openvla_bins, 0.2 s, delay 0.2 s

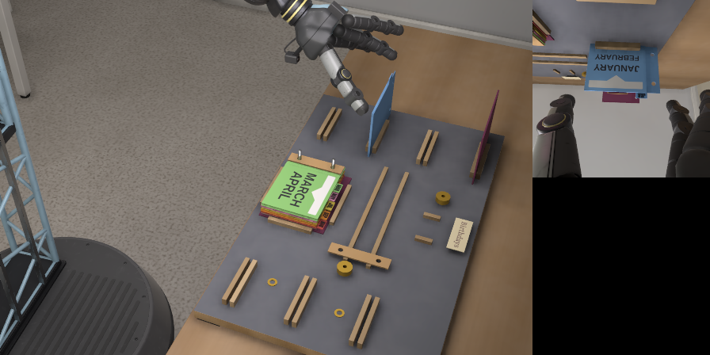R 202 -190 1468, 76 63 14, 40 -63 67, 152, tips 0 -92 176, 30 124 157, 0 91 178, -30 124 157. Camera 1002, -1 -74 -67

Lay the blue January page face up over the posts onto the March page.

128 128 128 128 128 128 255 128 128 128 128 128 128 128 128 128 128 128 128
